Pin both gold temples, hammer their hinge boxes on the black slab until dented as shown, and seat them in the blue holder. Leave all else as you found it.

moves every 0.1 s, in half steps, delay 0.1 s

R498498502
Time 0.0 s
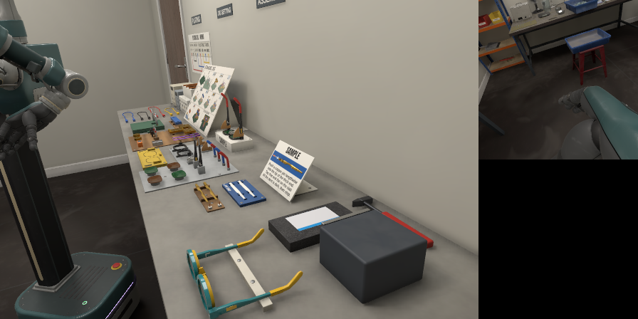C520 R356553440498567426401510512096t515488623i521606624m504606625r487607622l472604602e344471428

B500499502
B499495509
R499500504 B499489518
B499483527
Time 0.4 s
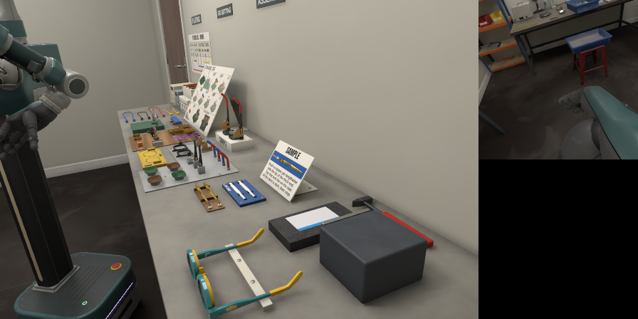C520 R357553440499567426401510510096t515488623i521606624m504606625r487607622l472604602e345471427

B498478536
B498474544
B498470552
B498465558
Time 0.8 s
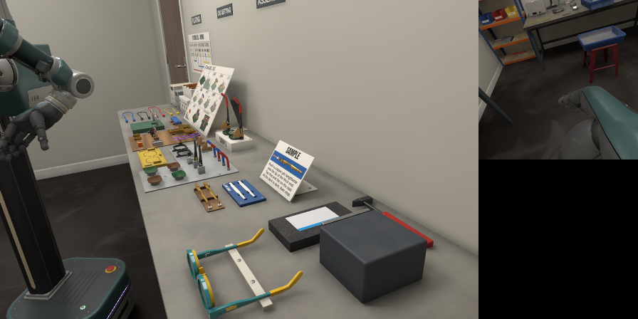C520 R366553437509567426401510498096t515488623i521606624m504606625r487607622l472604602e356471423

B498461565
B498458570
B498456575
B498453579
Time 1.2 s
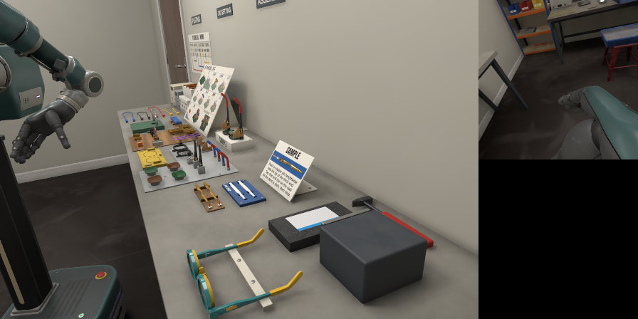C520 R381553434523567429403510478096t515488623i521606624m504606625r487607622l472604602e374471419

B498451582
B498450584
B498450585
B498450585
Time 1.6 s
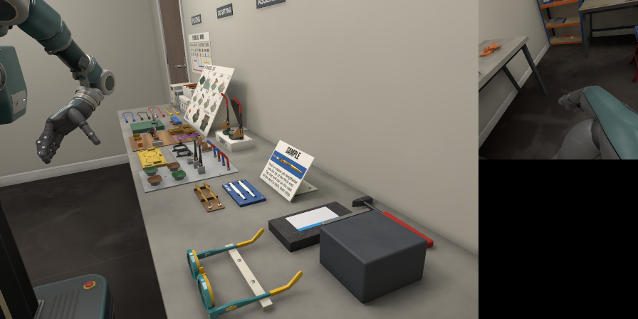C520 R399553436540567437411510455096t515488623i521606624m504606625r487607622l472604602e396471419

B499451584
B499452582
B498453579
B498455575
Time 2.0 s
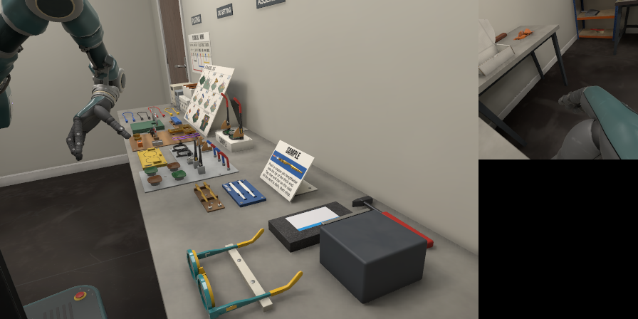C520 R416553442554567448425510435096t515488623i521606624m504606625r487607622l472604602e417471425

B498458570
B498462564
B498466558
B498470551
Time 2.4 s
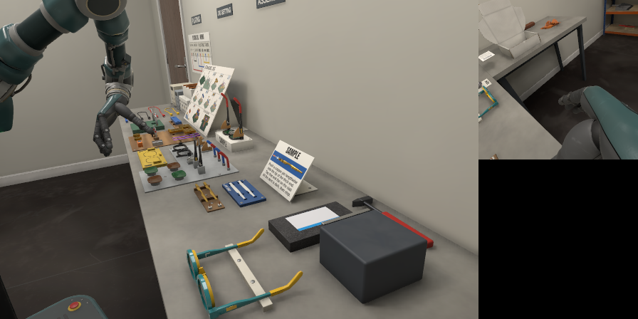C520 R429553449562567460439510422096t515488623i521606624m504606625r487607622l472604602e433471433

B498475544
B498480535
B498484527
B499489518
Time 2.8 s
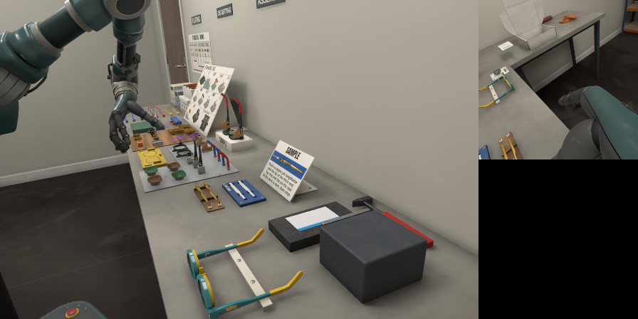C520 R435553455566567467448510415096t515488623i521606624m504606625r487607622l472604602e441471439

B499495509
hold
hold
hold
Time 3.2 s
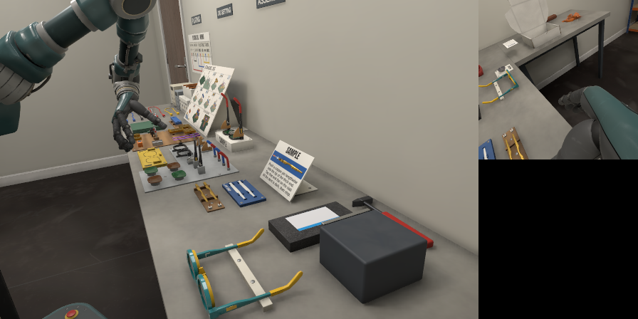C520 R435553456567567468449510415096t515488623i521606624m504606625r487607622l472604602e442471440

hold
R505500495509510497500
R511500492519522497500
R521502485529532494500e499502419
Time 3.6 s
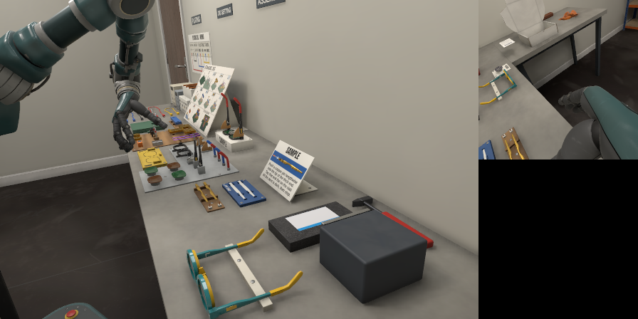C520 R437553455565568467443516419096t515488623i521606624m504606625r487607622l472604602e442471434

R525504482535540493500e493500406
R527502482538544492500e493516392
R529502482540546492500e492540381
R529502480540546492500
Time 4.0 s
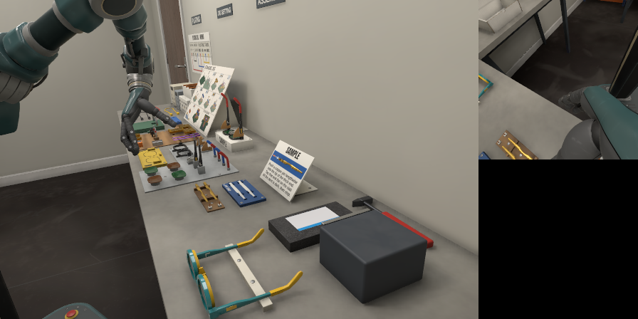C520 R443554451559574467423538448096t515488623i521606624m504606625r487607622l472604602e441474413

R527502480537542494500
R521502485529534494500
R514502490521526495500
R511500492517520495500
